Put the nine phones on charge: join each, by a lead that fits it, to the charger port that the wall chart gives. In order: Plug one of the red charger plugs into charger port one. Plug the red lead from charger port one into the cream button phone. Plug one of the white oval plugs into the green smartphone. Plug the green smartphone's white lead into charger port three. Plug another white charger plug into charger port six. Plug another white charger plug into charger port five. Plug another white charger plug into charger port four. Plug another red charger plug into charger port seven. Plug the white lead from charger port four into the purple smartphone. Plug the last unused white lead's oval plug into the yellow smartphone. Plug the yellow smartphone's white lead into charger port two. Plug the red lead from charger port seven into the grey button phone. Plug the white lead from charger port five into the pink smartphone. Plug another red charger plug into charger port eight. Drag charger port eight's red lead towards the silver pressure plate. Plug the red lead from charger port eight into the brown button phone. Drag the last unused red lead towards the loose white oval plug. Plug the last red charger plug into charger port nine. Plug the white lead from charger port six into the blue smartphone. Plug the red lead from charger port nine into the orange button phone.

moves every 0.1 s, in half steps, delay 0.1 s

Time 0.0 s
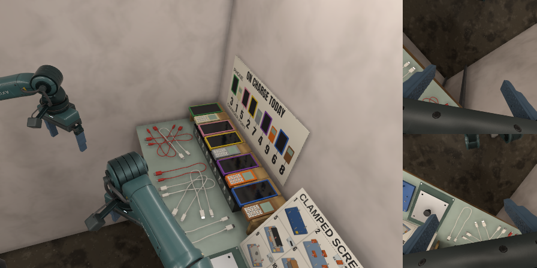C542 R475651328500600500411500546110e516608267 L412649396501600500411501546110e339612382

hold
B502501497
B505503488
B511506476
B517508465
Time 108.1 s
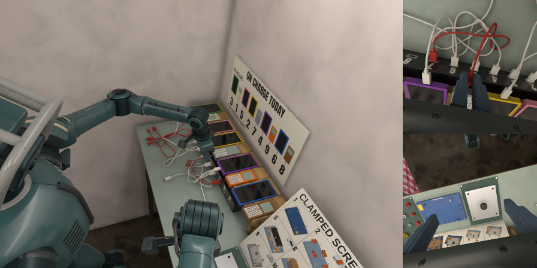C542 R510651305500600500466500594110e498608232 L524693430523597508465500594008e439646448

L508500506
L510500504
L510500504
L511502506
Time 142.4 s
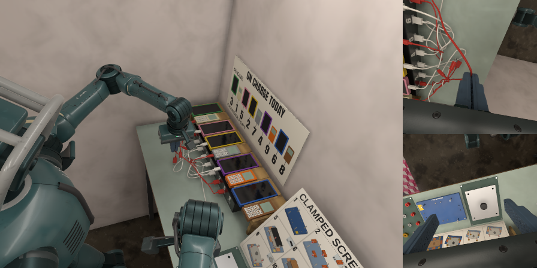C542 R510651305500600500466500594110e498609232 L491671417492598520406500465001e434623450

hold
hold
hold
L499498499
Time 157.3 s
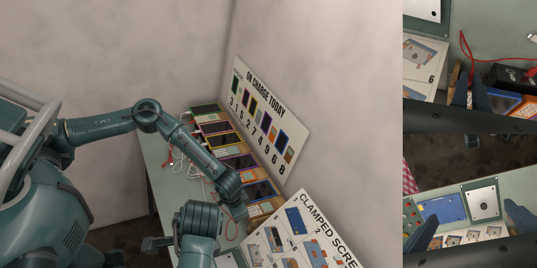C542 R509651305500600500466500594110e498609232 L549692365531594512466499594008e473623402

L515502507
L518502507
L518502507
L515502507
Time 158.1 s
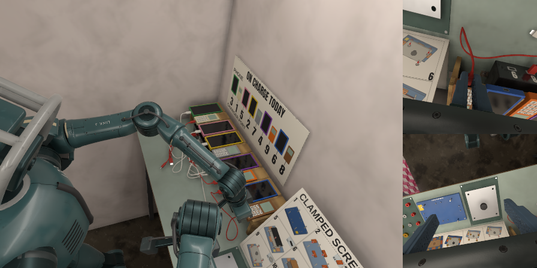C542 R509651305500600500466500594110e498609232 L551692365530595512465499594008e474624401

L500500500
hold
hold
hold
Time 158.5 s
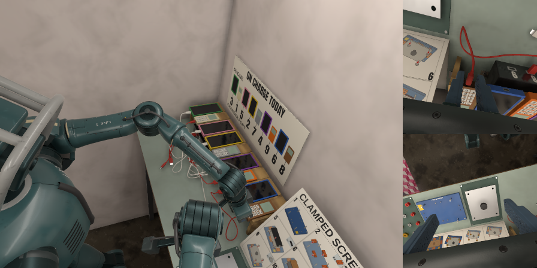C542 R510651305500600500466500594110e498609232 L551692365530595512465499594020e474624401

L497494500
L494486500
L483470503500496500500
L470460512501492501500e484460521
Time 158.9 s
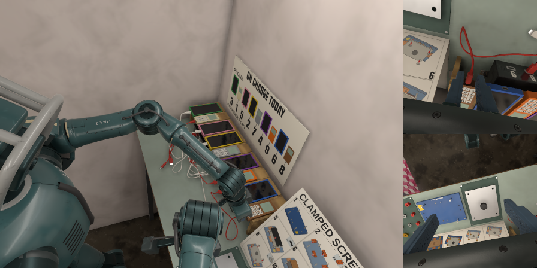C542 R510651305500600500466500594110e498609232 L550690365530595512465499594020e473622403

L457464539503486503500e477456536
L448476564501480504500e469464555
L443486580503476506500e465472562
L443492585503476506500e461476560
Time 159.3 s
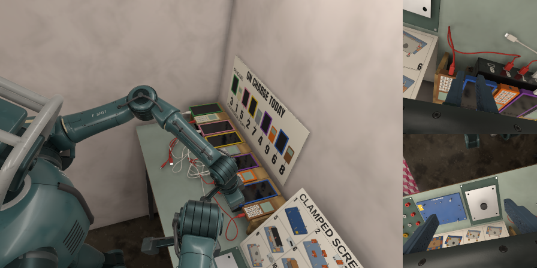C542 R510651305500600500466500594110e498608232 L540683376527595517454497589020e466613413

L443496585503476506500
L443498585503474506500
L446498585503476506500
L446502585503476506500e458492549
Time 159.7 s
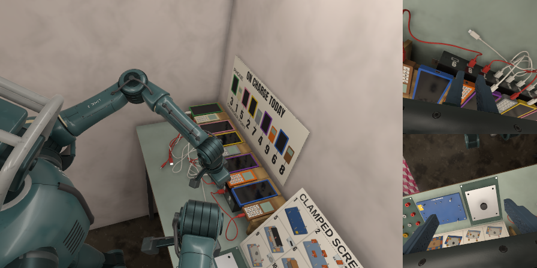C542 R510651305500600500466500594110e498609232 L529682393521595523440494580020e459610423

L446502588503476506500e455490546
L445500587501476507497e454496544
L446502585501476507497e453498540
L446504585503476506500
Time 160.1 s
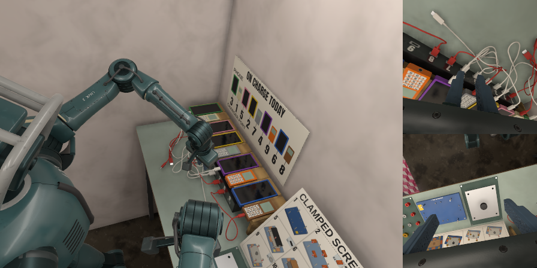C542 R510651305500600500466500594110e498609232 L516682414511595528425489566017e446609437

L448502584503476506500
L449504585501476507500
L448508587501476507500e450526540
L446508585500476506500
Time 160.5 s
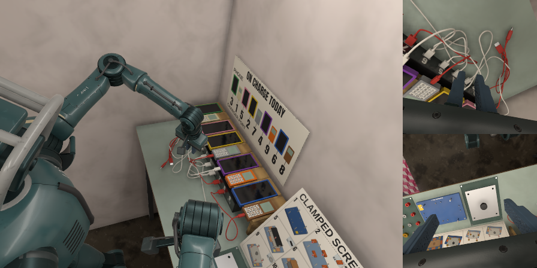C542 R510651305500600500466500594110e498609232 L506683431502595530416486552017e438610444

L446514585500476506500e450530535
L451520581503476506500e458534529
L456538570501476507500
L465552556500478506500
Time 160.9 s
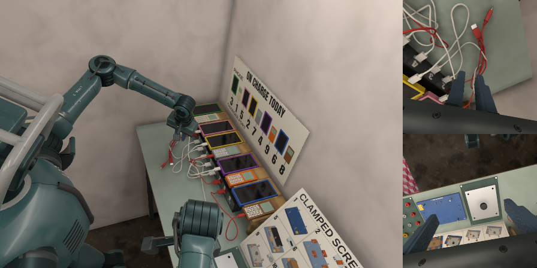C542 R510651305500600500466500594110e498608232 L493687452492595529408481534017e425619452

L481546532500484503500
L493530513501490501500
L499514501
hold
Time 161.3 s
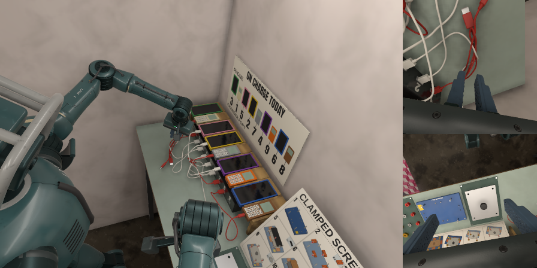C542 R510651305500600500466500594110e498608232 L489695458486595528405479524017e425622453

hold
hold
L501502501503500503500
L504506501508502506497
L507514504518504510500
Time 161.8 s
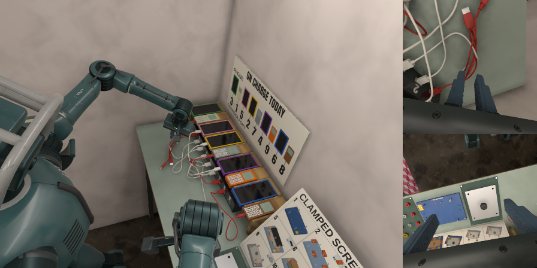C542 R510651305500600500466500594110e498608232 L490696458485594530405477524017e427622453

L508522506525504515500e546518484
L508526506529506516500
L510524507531508517500
L510524507529510519500
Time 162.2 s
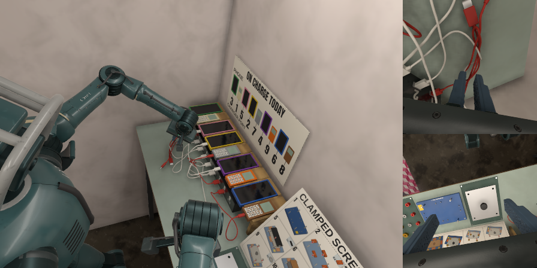C542 R510651305500600500466500594110e498609232 L492701460477584549410463521014e438626448

L508522506527510516497e543530478
L507518504520508512497e526528486
L503510503511506509500
L501504501
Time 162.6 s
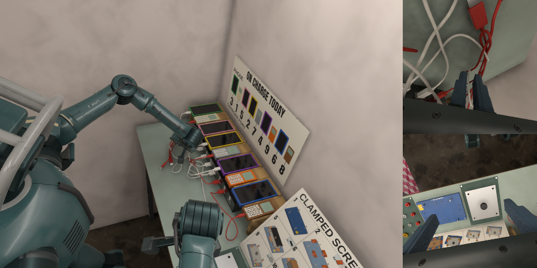C542 R510651305500600500466500594110e498608232 L493705461472572563415450519011e444630445

hold
hold
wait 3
L500502500
L497504500
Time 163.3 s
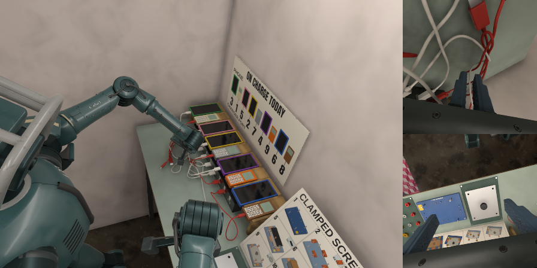C542 R510651305500600500466500594110e498608232 L493705461472571565417449520011e445631444

L496508501
L494512503503500500500
L494510503
hold
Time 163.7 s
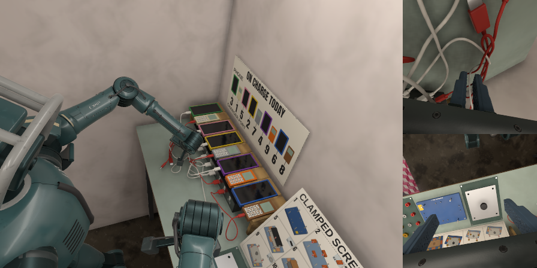C542 R510651305500600500466500594110e498608232 L492707461472570566417448519011e445632444

L497502500
hold
L500500500
hold
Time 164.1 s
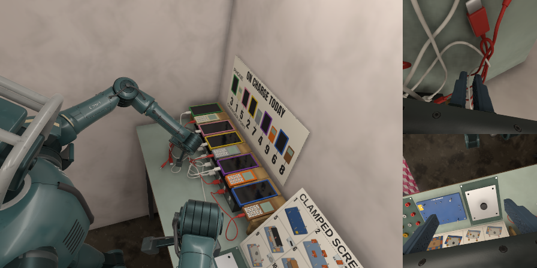C542 R510651305500600500466500594110e498608232 L492708461472570566416448519011e445632444

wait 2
L499498501
L496496501
L493496501499498499500
L493496501
L496498501499500501500
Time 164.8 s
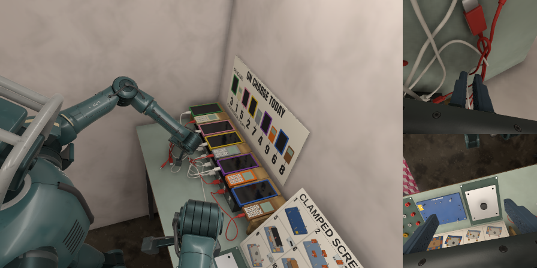C542 R510651305500600500466500594110e498608232 L491707462472570565416449519011e443631445

hold
hold
hold
L499500501
L496498504
